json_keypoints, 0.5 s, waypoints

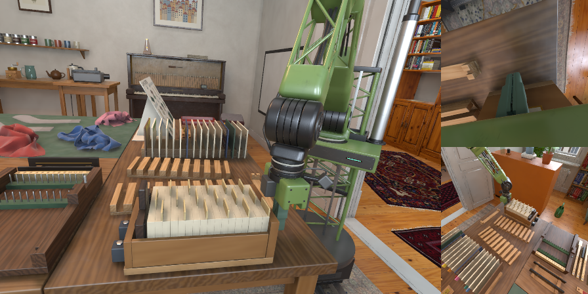R 869 68 17, -1 1 -100, 70 71 0, 0. Base. Camera 1319 202 346, -79 -53 -31, -57 82 7
{"arm": {"points": [870.8, 66.7, 136.8, 862.2, 60.8, 16.9, 876.3, 75.1, 16.8]}, "base": [0.0, 0.0, 0.000]}

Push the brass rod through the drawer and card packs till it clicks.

{"arm": {"points": [848.2, 88.9, 200.7, 813.6, 54.3, 80.6, 883.0, 124.1, 80.8]}, "base": [0.0, -0.1, -0.001]}
